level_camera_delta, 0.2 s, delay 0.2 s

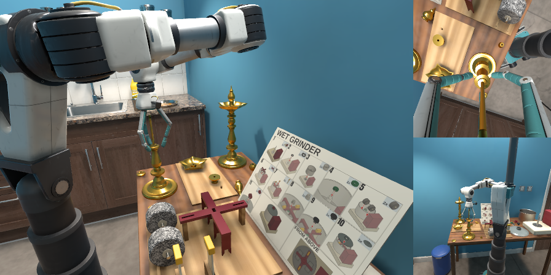R -215 312 783, 0 100 0, -99 0 -16, 52, tips 0 -32 199, 28 16 200, -28 16 199. Base. Camera 509, -2 35 94, 100 5 0

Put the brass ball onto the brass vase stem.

R500458500500500500501t500500500i500500500m500500500 B500500500
